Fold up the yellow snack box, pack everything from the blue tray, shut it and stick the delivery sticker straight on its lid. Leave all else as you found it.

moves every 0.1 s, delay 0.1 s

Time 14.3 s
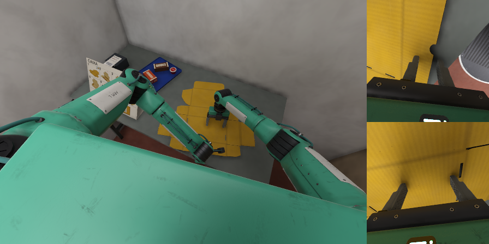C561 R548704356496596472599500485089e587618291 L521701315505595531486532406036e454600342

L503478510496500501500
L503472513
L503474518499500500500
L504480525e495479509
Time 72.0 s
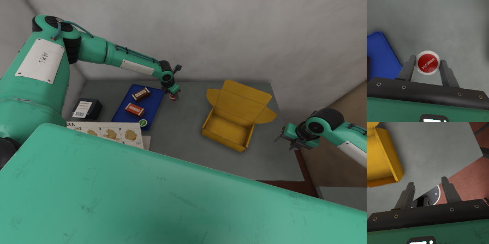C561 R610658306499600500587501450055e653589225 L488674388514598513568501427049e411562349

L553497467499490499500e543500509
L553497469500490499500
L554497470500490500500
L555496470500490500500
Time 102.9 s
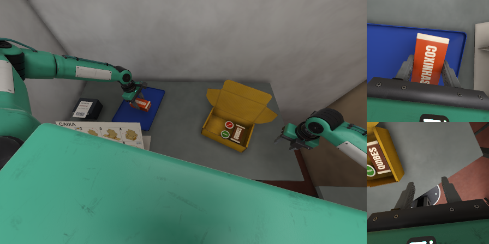C561 R610659307500600500587501450055e653589225 L440678378518598494470500405054e378564332

L565491485500468499500e532498522
L566492485500467499500e537500523
L565495484500467499500e542503523
L565496484499468499500
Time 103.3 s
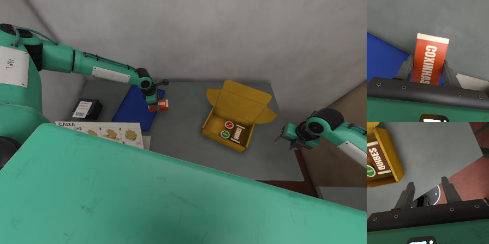C561 R610658306499600500587501450055e653589225 L467674372518598503515500401054e391562340

L565495485499468499500
L565496485500468499500
L565496485500467499500e556517514
L565497485500467499500e560517511
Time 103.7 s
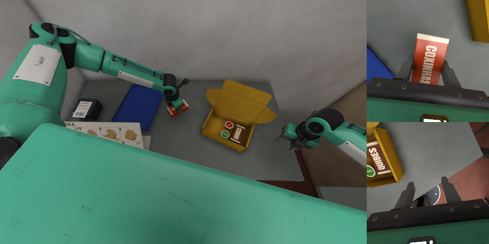C561 R610658306499600500587501450055e653589225 L495673366515598511557500418054e410567348

L565496485500469499500e564515508
L564498485500478500500
L565499485500487500500
L563504485e561516494
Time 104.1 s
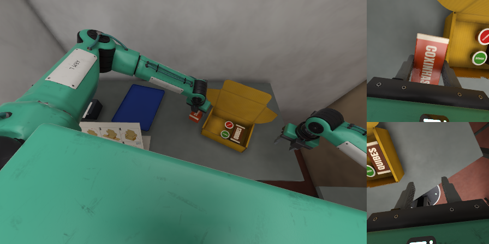C561 R609659306499600500587501450055e653589225 L523672360509598517586501449054e436573351

L559511486e558518489
L541530491500500499500e546524486
L521547495
L505551499
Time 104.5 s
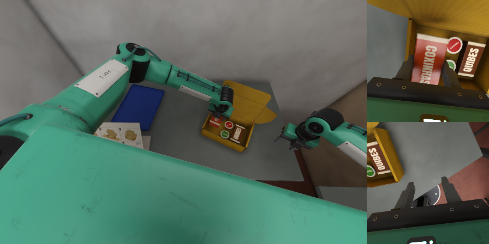C561 R609659307499600500587501450055e652589225 L547679355508598516588500453054e459582347

L499544500
L497531500
L497519500501500500507
L498508500
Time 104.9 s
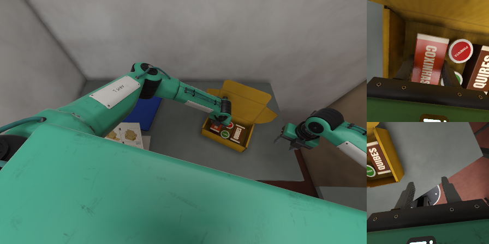C561 R609658306499600500587501450055e653589225 L549698354509598516588500453054e465594341

hold
hold
hold
hold
L499499499
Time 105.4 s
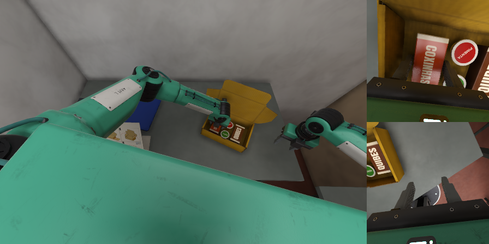C561 R609659307499600500587501450055e653589225 L549700355508598517588501453061e465596340

Le503498500
hold
hold
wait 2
L497500499
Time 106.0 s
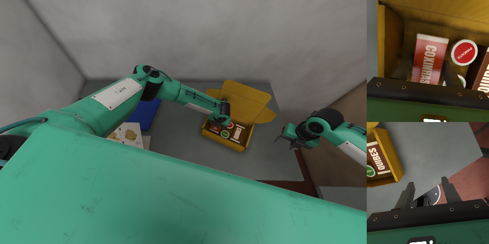C561 R609658307499600500587501450055e653589225 L549700355509598517588501453061e466595340

hold
hold
hold
L498476499
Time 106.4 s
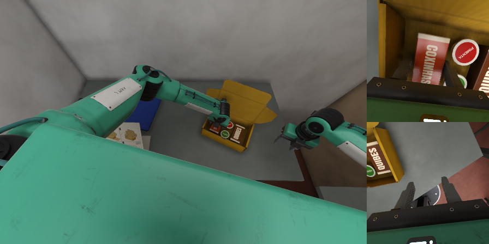C561 R609658307499600500587501450055e653589225 L548700355508598517588501453061e466595340

L497454498500502499500e487472515
L488443492500514499500e476462520
R498497502501497500500 L479443485500526500497e467459520
R495489516503483500500 L473442491500532500500e462454519
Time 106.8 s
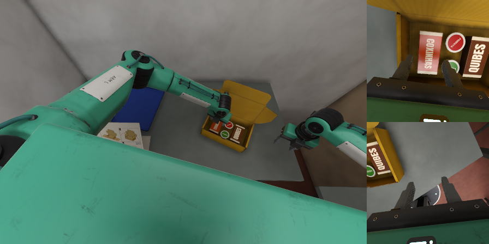C561 R609659307499600500587501450055e652589225 L545683352512598516581500442061e459585346

R493480532506467500500 L472443502500533500500
R492475542507459500500 L474447521500534500500
R493476543507458500500 L477453535499534500500
R494478543508457501500 L480456545500534500500
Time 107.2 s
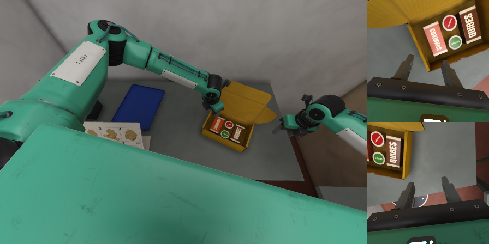C561 R607651320497600507600504495055e652590232 L535660356518598509545500411058e443567353

R496481543508457501500 L485460548500533500497
R502491544508458500500 L500474549500533500496
R506500542508460500500 L514488548500532500500e527509500
R506503527505475500500 L514498530500520500500
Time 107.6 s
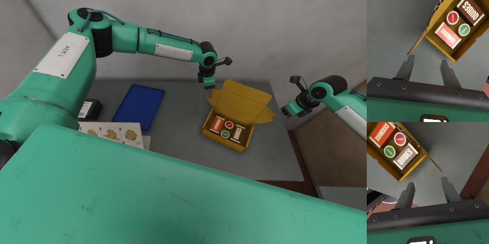C561 R608646339488598514584502555055e650590244 L533646377521598498498499400054e436560353

R503501509502491500500 L506499510501508500500
hold
L497498497
hold
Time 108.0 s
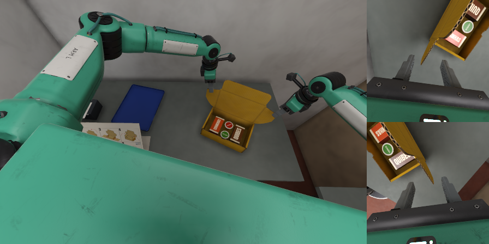C561 R608647343485598514575501567055e647591247 L535646382520598496485499401054e441562353

hold
hold
hold
hold
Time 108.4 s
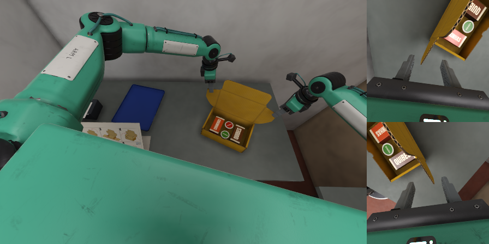C561 R609647344486598515575501566055e648591247 L535647382520598496485499401054e441562352

hold
hold
R499498499
R499498499
hold
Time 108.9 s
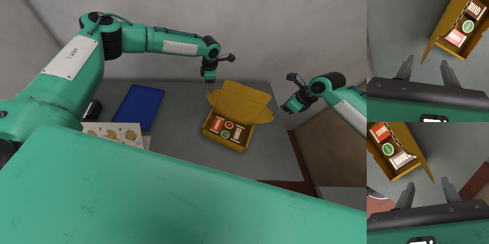C561 R609647344486598515575501566055e648591247 L535647382520598496485499401054e441562353

hold
R496512501 L501512499
R494525504500499500500 L503525499499499500500
R493533505499499501500 L504533499
R494530504499501500465 L503529499500499500466e514518497
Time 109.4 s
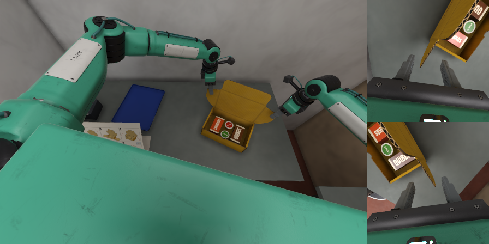C561 R608652344485598514574501567055e647593249 L536652382520598496486499401054e443566353

R492518497501505499500 L499518493502495500500e505507499
R490505490504509498460 L495505487503490498460e493498501
R489499485505513498472 L494499483504487497469
R487498486504517499500e502502491 L495499482503483497500
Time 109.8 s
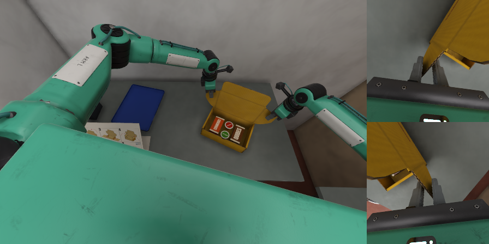C561 R604660343487598517579500562010e645597247 L536661379521598499493500400013e443569351

R489499491500528500500e498505500 L497499487500472500500
R488498497497538502500 L502499489497462501500
R486499498498542502500 L505500488498458500500e513495500
R484500496502543500500 L505500485501457498500
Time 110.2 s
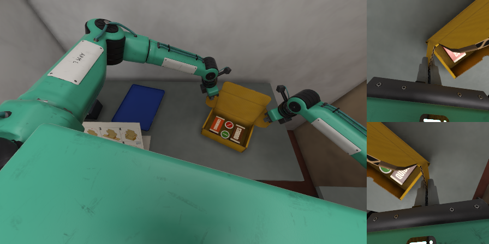C561 R600660340495597522596499528002e645599246 L537660374521597508531501405002e442566353

R482501494506542499500 L505501482504458496500
R481502495509540499500 L504503481506460493500
R482504495512536499500 L504504483508464491500
R484506494514531498500 L503506484510469489500e507517497
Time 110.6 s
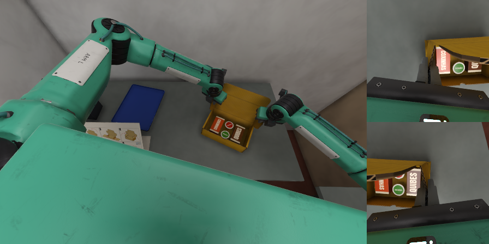C561 R593661339511595528595498467002e639607246 L539661367517595525580501440002e446566352

R487509491517519496500 L499510485513480488500e500518497
R490512487519508493500 L494512484517492488500
R491514485521502490500 L491515484520498488500
R492516485521501489500e493514477 L491517486520499489500
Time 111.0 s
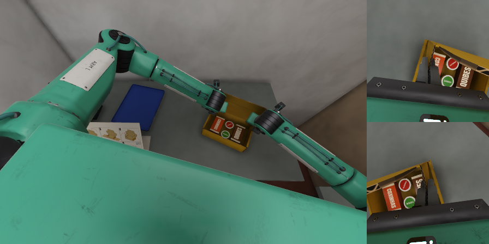C561 R588665335528585545581505441002e634616241 L539665361522585548594495466002e447574351

R493517487521501489500 L492518488520499488500
R495517490520500490500 L493518489519500489500e499535488
R496515492517500491500 L494516491517500491500e502531488
R497512494513501493500 L496513494513500492500e502524490
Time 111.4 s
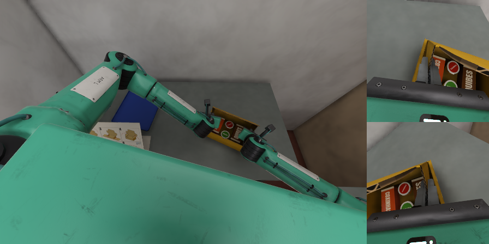C561 R585672330539562568582510443002e631623231 L537672356534562571593491464002e445589347

R498507496507501496500 L497508496507500495500
hold
hold
hold
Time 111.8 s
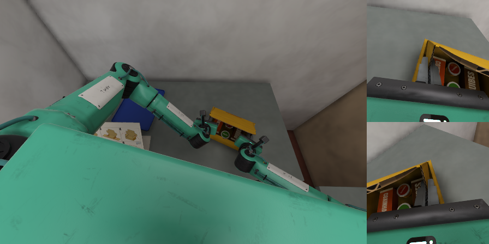C561 R584676329543550575582512445002e628626228 L536675354537550578592489463002e446595344

R499499500500500500500 L498501500501502502518
L496500498502504503500
L491492488502504503500
L485484478502503503494e492492504
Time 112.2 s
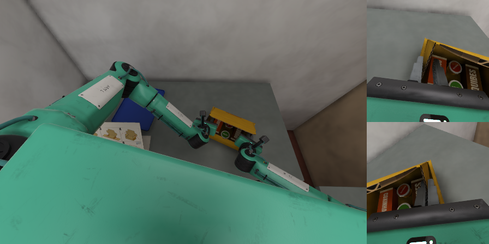C561 R584676329543550575583512445002e628626228 L535675354539550578591492460020e446595344

L481482475e486496502
L478483479501501501500e475505498
R499499500 L473483489503502502500e469500500
L471481500504504504500e464493501
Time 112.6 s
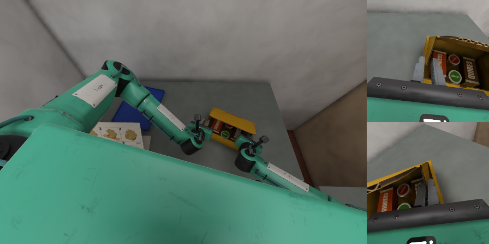C561 R584676329543550575583512445002e628626228 L527668344539550577590496457014e439594345

L485471511498504506500e468481505
L500461515488501507500e482465511
L512448513481500510500e497447517
L519443505478500512500e509441517
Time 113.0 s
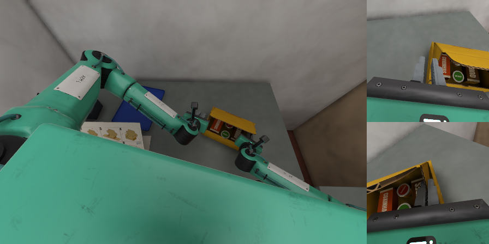C561 R584676329543551575583512445002e629626228 L523655349537560571589500454014e428586347

L535460491477500512500e533455513
R500499499500500499518 L549484478476500512500e556478506
R502499499499498498500 L552510470475500513500e563501499
R502497497499496496500 L544523469477500512500e555513494
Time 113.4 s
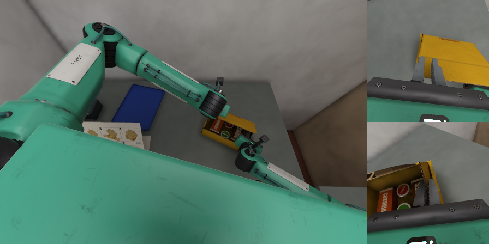C561 R584676329543550575583511445017e628626228 L539642344524585546588500453014e440568352

R495491487499496496500 L525519478485500507500e534513494
R488484476499497497494 L507507490
R487481470499498498500
R492481470500499498500e508492487
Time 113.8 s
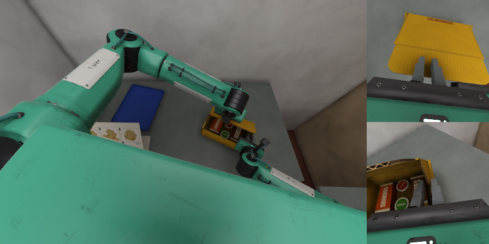C561 R582671322541550576586506450014e630624225 L548648337516594530589500454014e454572350

R505483472500498496500e515484485
R517481478500496494500e521476485 L499503498
R518472493494496499500e522474496 L494515488
R512465511486499505511e518478512 L487528477
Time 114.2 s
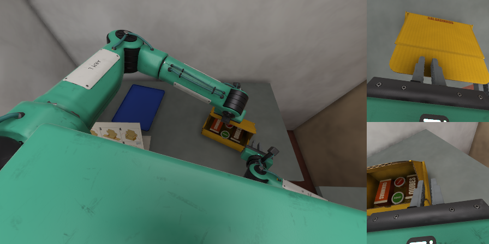C561 R586664312541549577588500453014e636618219 L548649337516594530589500453014e455572351

R510473530478500510500e506491523 L484537474
R510487544473500514516e493507529 L484541476
R507501550470500516500e485513545 L487546480
R502509551468500517512e481509561 L491547483
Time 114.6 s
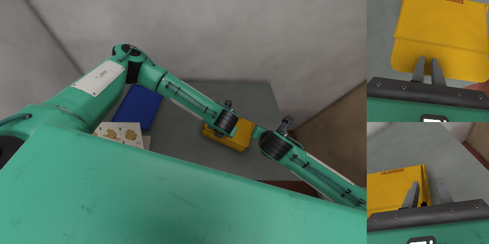C561 R591655327530577556588500453036e639613227 L542665327516594530589500453014e454582349

R494516550467500518500e474506571 L494533489
R487522547467500518511 L497513495
R483526541470500517500
R484526535472500515500
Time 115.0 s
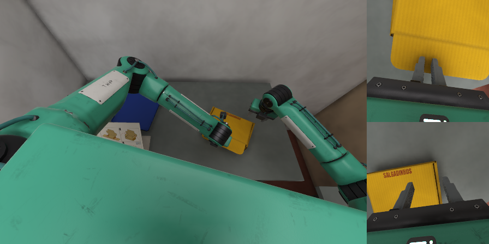C561 R588663347507599513588500453059e628617254 L540677323516594530589500453014e454590345

R485526529475500513511
R485526519478500511500
R485528512480500510500
R487527508482500509500
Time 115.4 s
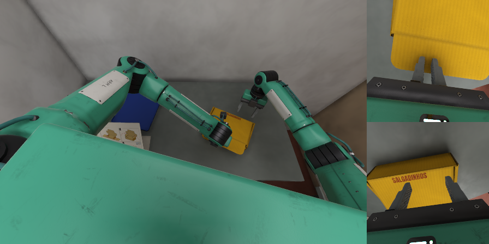C561 R582675358488596477589500454070e611615278 L540676322516594530589500453014e455590345

R491517504489500506500 L499499499
hold
hold
hold
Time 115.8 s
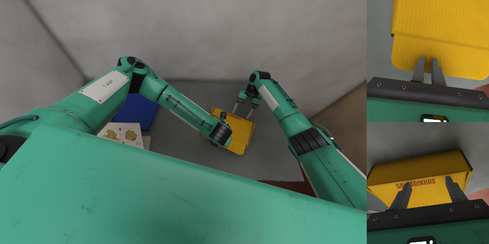C561 R579681360481591464589500454070e600612288 L540676322516594530589500453014e455590344

hold
hold
R500500500
L500500500
R500499499
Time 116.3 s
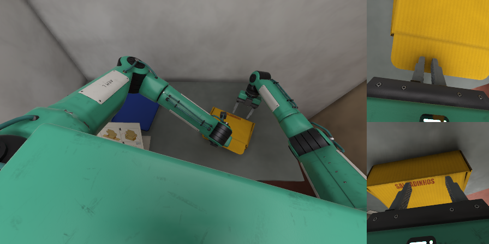C561 R579681360481591464589500454070e600613289 L540676322516594530588500453014e455590345

R500499499
hold
hold
R499507497 L498507494
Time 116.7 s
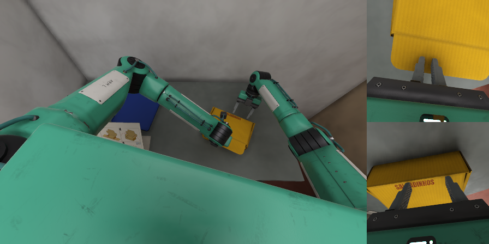C561 R580681360481591464589500454070e600612289 L540676323516594530589500453014e455590345

R499515496 L496515490
R499516496 L496520490
R499511498 L497520495
R499509499 L498523498e503511494
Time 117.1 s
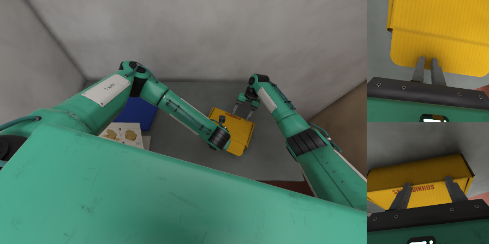C561 R580685360481591464589500454070e598613289 L540682320516594530588500453014e455594343

L500526501e504511494
L500527501e503513493
R499509498 L499526499e502514493
L499522499
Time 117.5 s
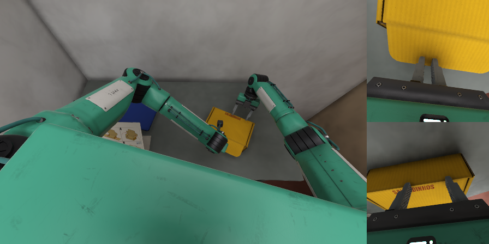C561 R580686361481591463589499454070e597613291 L540692321516594531589500453014e457599341

L500519501
L501515504
L502513506
L504506509
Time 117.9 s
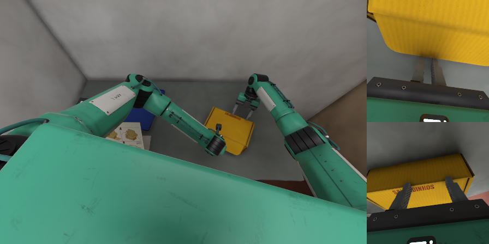C561 R580685361481591463589499454070e598613291 L540699321516594530588500453014e457603339

L506497512
L507488513
L507479513e502484508
L507473513e502480510
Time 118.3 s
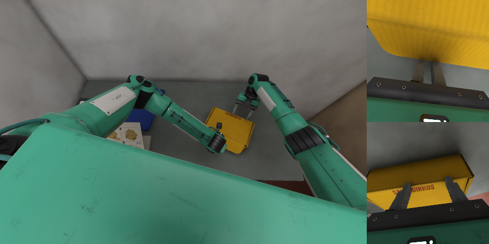C561 R580685361481591463589499454070e597613291 L541699324516594530589500453014e458603339

L507471514e501480510
L505476510
L503481505
L502482503
